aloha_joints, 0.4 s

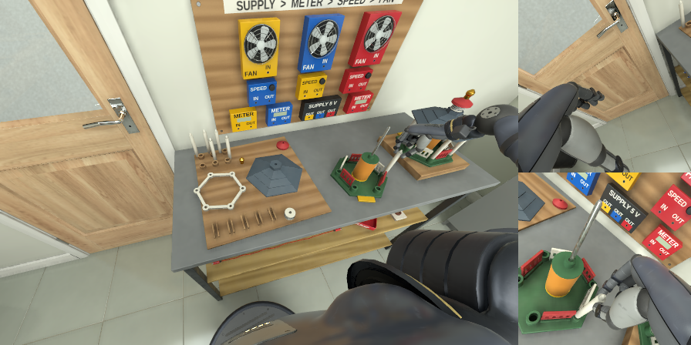R joints 118 108 -117 74 114 -61 -43, 361 -675 143, 5 14 -99, 100 7 6, 2, tips 16 35 124, 16 59 126, 6 44 66, -10 41 59, -21 40 53. L joints 92 87 -67 131 81 -83 44, 421 340 312, 0 0 -100, -100 0 0, 96, tips 15 12 123, 21 -106 124, 4 -106 125, -13 -107 122, -28 -104 102. Torso joints 711. Base. Camera 121 -32 599, 59 -27 -76, -41 -91 0
[1.611, 1.526, -1.162, 2.290, 1.422, -1.441, 0.768, 1.00, 0.015, 0.012, 0.123, 0.021, -0.106, 0.124, 0.004, -0.106, 0.125, -0.013, -0.107, 0.122, -0.028, -0.104, 0.102, 2.064, 1.893, -2.036, 1.299, 1.985, -1.065, -0.745, 0.02, 0.016, 0.035, 0.124, 0.016, 0.059, 0.126, 0.006, 0.044, 0.066, -0.010, 0.041, 0.059, -0.021, 0.040, 0.053, 0.711, 0.000, 0.000, 0.000]

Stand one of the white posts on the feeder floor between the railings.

[1.611, 1.524, -1.162, 2.289, 1.421, -1.442, 0.770, 1.00, 0.015, 0.012, 0.123, 0.021, -0.106, 0.124, 0.004, -0.106, 0.125, -0.013, -0.107, 0.122, -0.028, -0.104, 0.102, 2.066, 1.891, -2.054, 1.293, 1.996, -1.051, -0.756, 0.00, 0.016, 0.041, 0.122, 0.017, 0.053, 0.123, 0.006, 0.044, 0.066, -0.010, 0.042, 0.059, -0.021, 0.041, 0.053, 0.711, 0.000, 0.000, 0.000]
